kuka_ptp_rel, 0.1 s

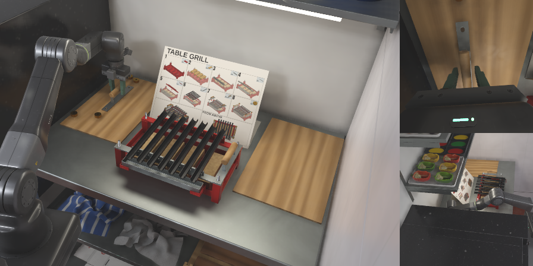R joints -2 71 29 0 79 16, 800 -46 50, 0 0 -100, -25 -97 0, 39. Torso joints 470. Base. Camera -566 -554 982, 78 8 -62, 15 -99 6

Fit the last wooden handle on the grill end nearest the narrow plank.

PTP_REL {A1 -0.01, A2 0.07, A3 -0.10, A4 0.00, A5 0.08, A6 0.01}
GRIP(0.3)
